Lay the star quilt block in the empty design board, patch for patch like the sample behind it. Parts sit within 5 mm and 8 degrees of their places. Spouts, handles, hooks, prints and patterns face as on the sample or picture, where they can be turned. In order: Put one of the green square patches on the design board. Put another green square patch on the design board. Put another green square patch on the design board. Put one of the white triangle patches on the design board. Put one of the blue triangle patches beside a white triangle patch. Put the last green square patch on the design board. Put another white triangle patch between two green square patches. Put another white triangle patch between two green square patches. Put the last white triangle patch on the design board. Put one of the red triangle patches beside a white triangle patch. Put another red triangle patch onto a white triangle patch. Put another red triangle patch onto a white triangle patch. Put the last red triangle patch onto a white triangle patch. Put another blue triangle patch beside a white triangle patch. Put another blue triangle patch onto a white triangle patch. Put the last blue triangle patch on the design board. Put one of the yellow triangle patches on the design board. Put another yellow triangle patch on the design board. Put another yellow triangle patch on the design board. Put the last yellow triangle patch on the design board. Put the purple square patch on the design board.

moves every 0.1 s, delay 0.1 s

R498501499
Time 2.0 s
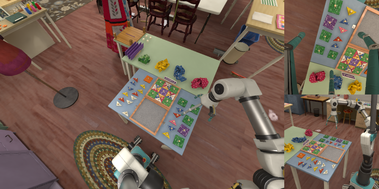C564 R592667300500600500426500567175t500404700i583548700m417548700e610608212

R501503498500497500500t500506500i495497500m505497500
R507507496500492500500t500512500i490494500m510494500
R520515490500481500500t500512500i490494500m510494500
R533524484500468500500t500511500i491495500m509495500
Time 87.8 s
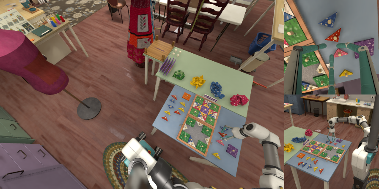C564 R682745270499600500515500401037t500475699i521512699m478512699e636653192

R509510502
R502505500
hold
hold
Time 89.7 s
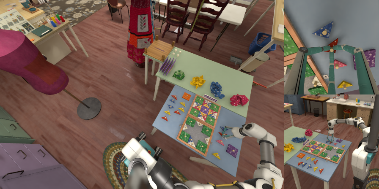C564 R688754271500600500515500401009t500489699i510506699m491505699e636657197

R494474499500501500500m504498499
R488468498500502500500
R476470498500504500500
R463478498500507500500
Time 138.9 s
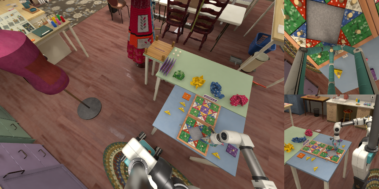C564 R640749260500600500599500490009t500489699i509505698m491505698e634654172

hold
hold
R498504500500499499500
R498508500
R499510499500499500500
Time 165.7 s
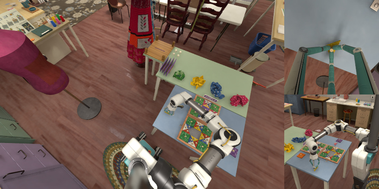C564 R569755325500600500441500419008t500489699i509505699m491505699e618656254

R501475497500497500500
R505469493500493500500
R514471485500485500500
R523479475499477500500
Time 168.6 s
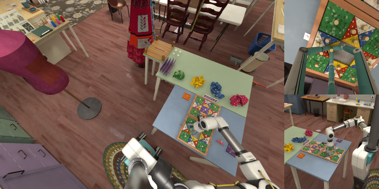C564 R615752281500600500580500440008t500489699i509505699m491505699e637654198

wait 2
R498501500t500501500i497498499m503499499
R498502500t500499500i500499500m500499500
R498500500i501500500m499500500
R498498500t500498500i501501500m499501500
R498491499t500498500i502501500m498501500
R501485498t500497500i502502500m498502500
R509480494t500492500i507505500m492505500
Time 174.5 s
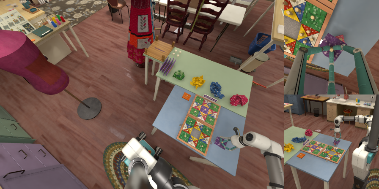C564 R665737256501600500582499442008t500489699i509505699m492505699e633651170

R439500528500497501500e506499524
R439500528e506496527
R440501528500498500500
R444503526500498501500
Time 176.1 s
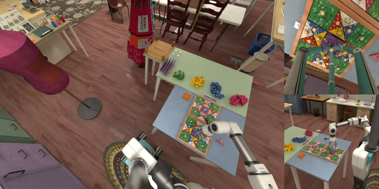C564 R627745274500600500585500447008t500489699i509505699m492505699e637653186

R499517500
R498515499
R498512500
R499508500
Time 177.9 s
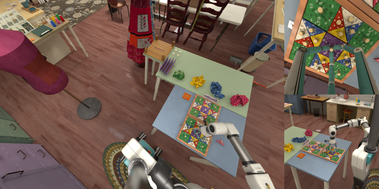C564 R626751273500600500585500447012t500486699i511506699m490505699e636655186

R506464493t500486500i512507500m487507500
R513455487t500483500i515508500m485509500
R519452480t500489500i511506500m489507500e496484480
R524453476
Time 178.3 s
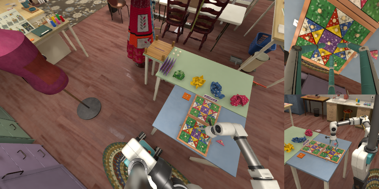C564 R629738270500600500585500447048t500468699i526515699m474515699e636651182

R525459476
R519470480
R514479487
R506489493
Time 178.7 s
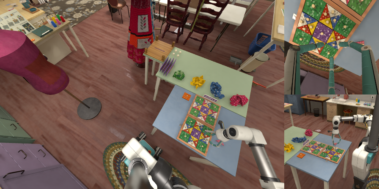C564 R638725264500600500585501447055t500466699i529517699m471517699e634648173

R501495497
hold
hold
hold
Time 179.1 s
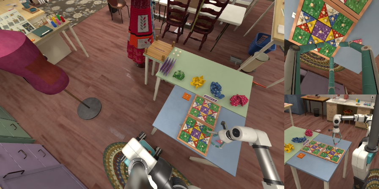C564 R640723262500600500585500447055t500466699i529517699m471517699e633648171

hold
hold
hold
hold
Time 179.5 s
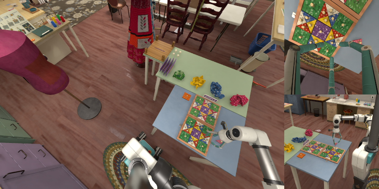C564 R639723262500600500585500447055t500466699i529517699m471517699e633648171

hold
hold
hold
hold
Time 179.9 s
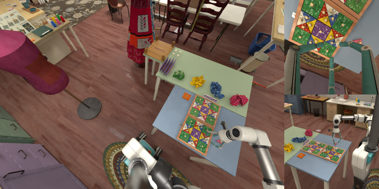C564 R639723262500600500585500447055t500466699i529517699m471517699e633648171

done
